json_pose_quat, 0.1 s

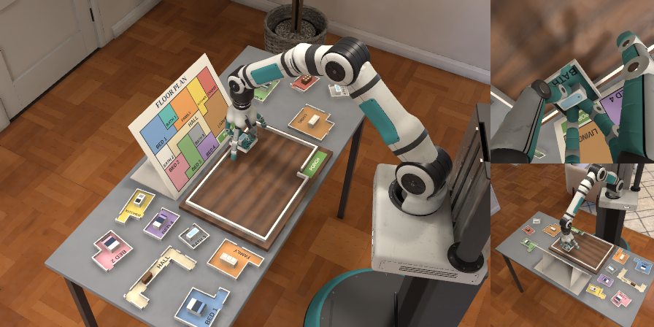R 597 -288 96, 0 -1 -100, 90 -43 0, 18, tips 0 -16 146, 89 -29 145, 9 14 146, -10 14 146, -89 -29 145. Base. Camera 359 1071 1505, 11 -66 -75, -99 -17 0
{"arm": {"position": [0.597, -0.288, 0.096], "rotation": [0.003, 0.845, 0.535, -0.001], "gripper": 0.018, "thumb": [0.000, -0.016, 0.146], "index": [0.089, -0.029, 0.145], "middle": [0.009, 0.014, 0.146], "ring": [-0.010, 0.014, 0.146], "little": [-0.089, -0.029, 0.145]}, "base": [0.000, 0.000, 0.000]}

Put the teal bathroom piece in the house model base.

{"arm": {"position": [0.617, -0.232, 0.096], "rotation": [0.003, 0.835, 0.550, -0.001], "gripper": 0.003, "thumb": [0.000, -0.007, 0.141], "middle": [0.006, 0.007, 0.142], "ring": [-0.005, 0.007, 0.142]}}
